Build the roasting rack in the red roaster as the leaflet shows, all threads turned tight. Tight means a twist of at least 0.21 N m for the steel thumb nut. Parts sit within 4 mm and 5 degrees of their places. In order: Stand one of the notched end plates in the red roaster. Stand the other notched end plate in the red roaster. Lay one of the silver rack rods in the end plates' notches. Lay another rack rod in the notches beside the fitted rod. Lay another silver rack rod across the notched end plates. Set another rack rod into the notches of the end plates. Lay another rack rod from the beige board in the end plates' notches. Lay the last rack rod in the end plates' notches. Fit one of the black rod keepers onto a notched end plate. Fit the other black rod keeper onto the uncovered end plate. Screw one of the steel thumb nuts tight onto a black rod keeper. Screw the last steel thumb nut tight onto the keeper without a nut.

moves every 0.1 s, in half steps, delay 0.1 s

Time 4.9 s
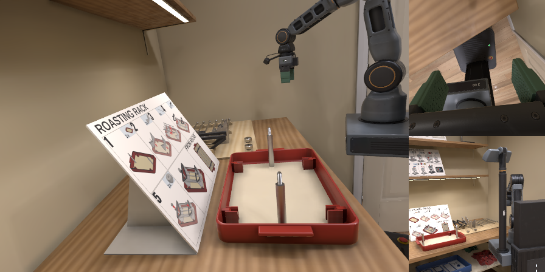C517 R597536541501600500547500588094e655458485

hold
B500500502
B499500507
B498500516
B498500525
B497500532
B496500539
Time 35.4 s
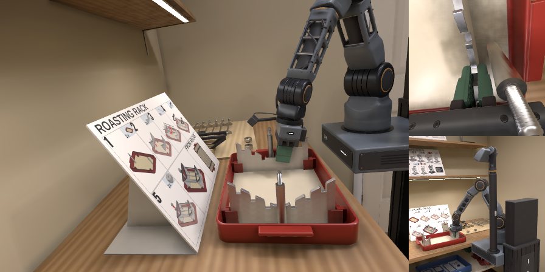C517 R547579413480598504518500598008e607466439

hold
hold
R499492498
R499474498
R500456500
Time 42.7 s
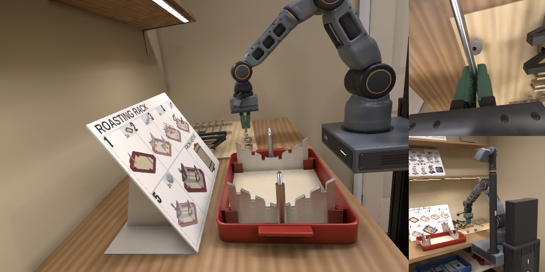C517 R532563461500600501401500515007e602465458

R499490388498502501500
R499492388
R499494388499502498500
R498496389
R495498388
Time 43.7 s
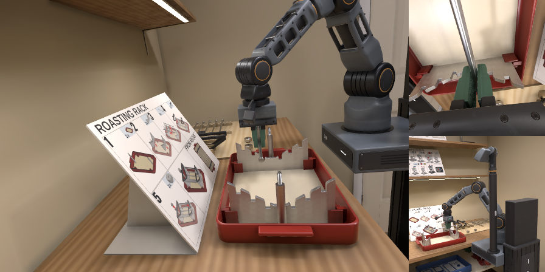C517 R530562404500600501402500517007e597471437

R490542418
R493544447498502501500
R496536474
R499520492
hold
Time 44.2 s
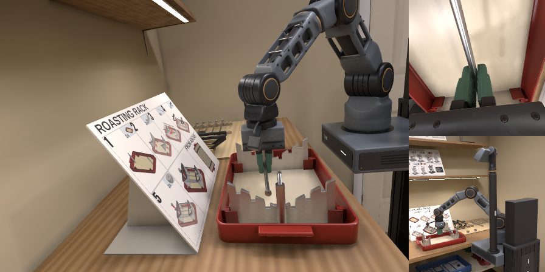C517 R529572386500600500402500518007e591480426

hold
hold
R499510503
R499518503502502499500
R500524500
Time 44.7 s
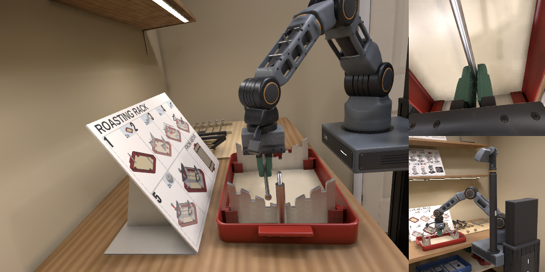C517 R529574386500600500402500518007e591481426

R499522498
R500522500
R501518502
hold
R500502500
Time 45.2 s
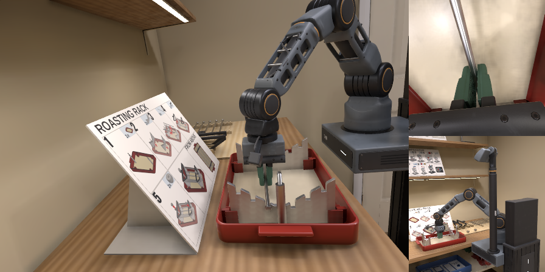C517 R529580386500600501402500519007e589483425

hold
hold
R500500500500500500513
hold
hold
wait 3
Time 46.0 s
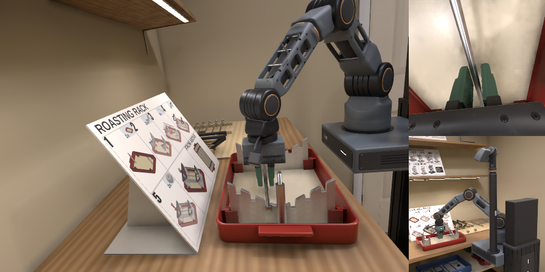C517 R529580386500600500402500519020e589484425

R500496500
R500482500
R500464504
R499440518
R496426538
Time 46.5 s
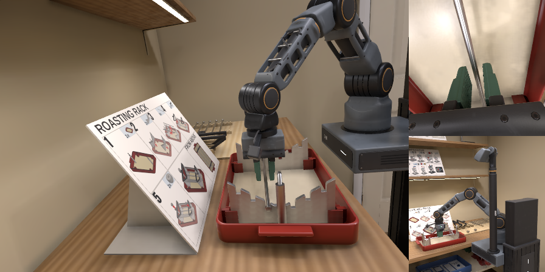C517 R529575386500600500402500519020e590482425

R493428568
R490442591500498500500
R489458604
R489470610
R488480613
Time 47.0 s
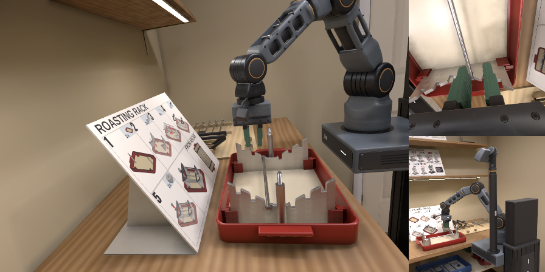C517 R526559407500600500402500518020e596472437

R487484616502498499500
R487490616
R487494616
R487498616
R487500616500498500500
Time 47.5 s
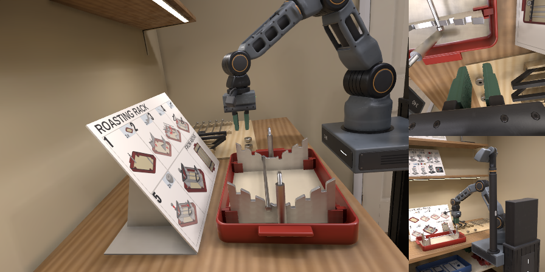C517 R523556437500600500401500517020e598468449

R487502616
R487504616502498499500
R486506614
R486508614
R487510616
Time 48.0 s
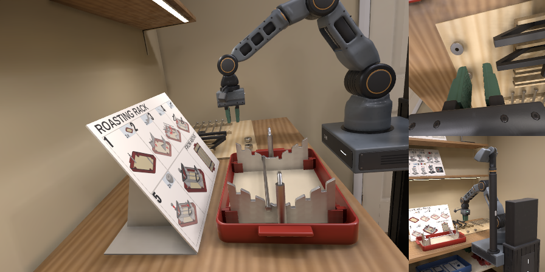C517 R520557467501600500401501516020e596469459

R489512615500498500500
R488514613
R486516614
R486518614503498501500
R486520614
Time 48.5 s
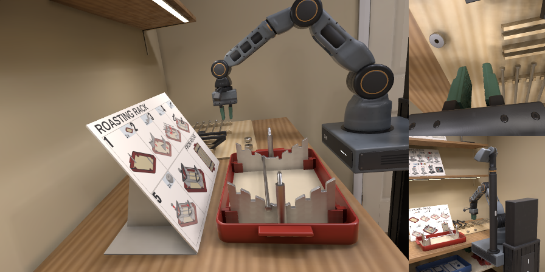C517 R517560497501600499401501515020e591474471

R485520612
R485524612
R487528611
R487530611500498500500
R487534605
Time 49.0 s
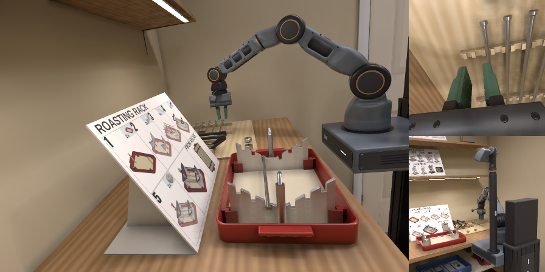C517 R515567526501600500401501514020e584485485

R488540591
R492538564
R494532537
R495518515
hold
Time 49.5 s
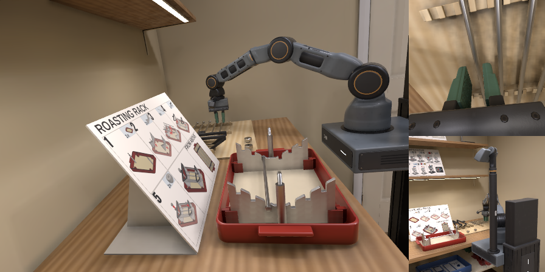C517 R513575544501600499401501513020e579500497

hold
hold
hold
R500516500
R502532499
R502542499
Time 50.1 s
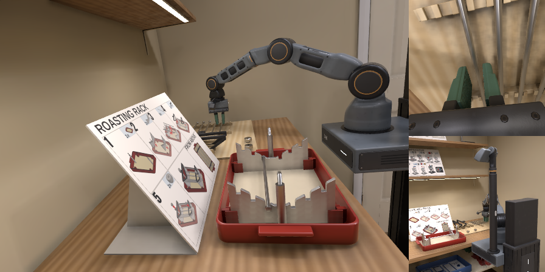C517 R513578544501600500401501513020e579502497

R500536500
R500522500
R500508500
hold
hold
R500500500500500500480
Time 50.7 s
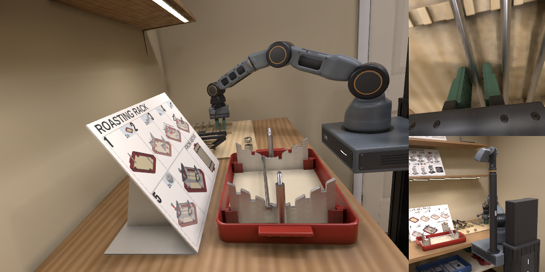C517 R513584544501600500401501513020e578504498

hold
hold
hold
hold
hold
R500496500
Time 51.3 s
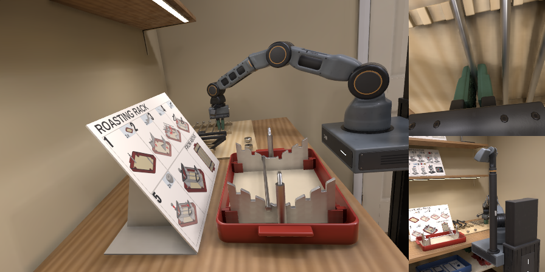C517 R513584544501600500401501513008e578504498

R500482500
R501464493
R503444471
R503432445
R504436420
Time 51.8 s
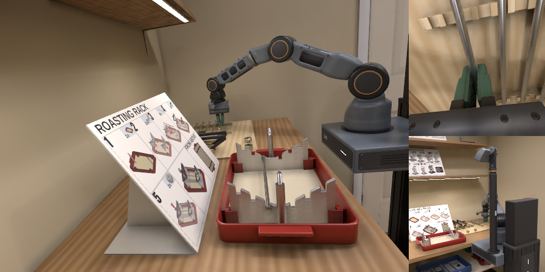C517 R513576540501600500401501513007e579500496

R506448404
R507460396500502500500
R507464391
R509470390
R508474389
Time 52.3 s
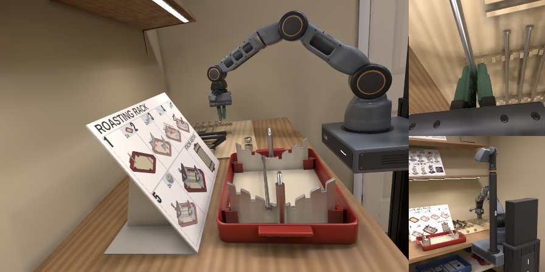C517 R514564515500600501401500514007e585482482

R506480389
R506482389499502498500
R506484389
R508486387
R508490387498500501500
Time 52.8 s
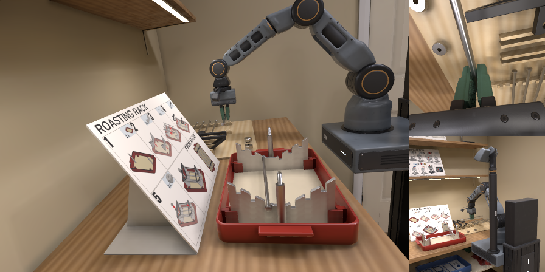C517 R516559486501600501401501515007e591474469

R508490387498502501500
R508492387
R508494387
R506496387
R506496387
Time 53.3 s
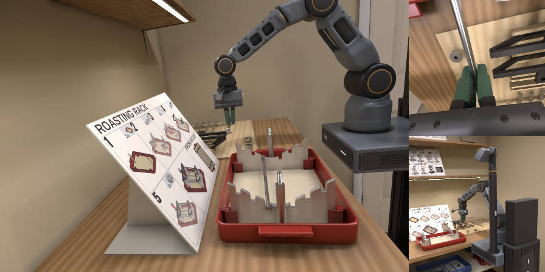C517 R518557456500600501401500516007e594470458

R506498389500502500500
R508500389
R508504387
R506506387497502499500
R506508389
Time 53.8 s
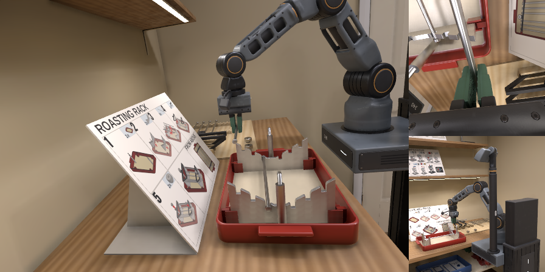C517 R519557427500600501401500517007e595471447

R506510389
R508514389
R507520391
R507530400
R505536412498502501500
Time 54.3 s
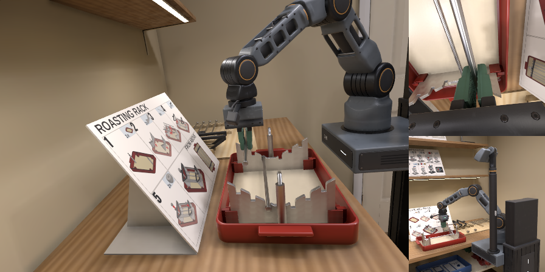C517 R521561398501600501402501518007e591476434

R504538440
R502532469
R501518491
R499506498500500500500
hold
